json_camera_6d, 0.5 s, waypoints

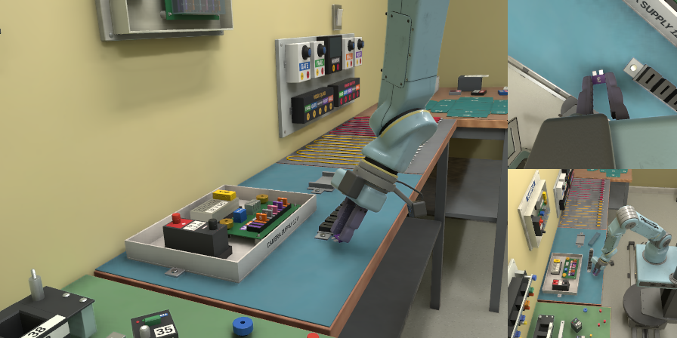R 147 103 762, -43 89 15, -31 -30 90, 17. Base. Camera 342, -6 -96 -27
{"arm": {"position": [0.147, 0.103, 0.762], "rotation": [-0.847, -0.347, -0.403, -0.306, -0.303, 0.903], "gripper": 0.017}, "base": [0.000, 0.000, 0.000]}

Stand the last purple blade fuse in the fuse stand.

{"arm": {"position": [0.166, 0.076, 0.825], "rotation": [-0.830, 0.183, -0.527, -0.546, -0.459, 0.701], "gripper": 0.000}, "base": [0.000, 0.000, 0.000]}
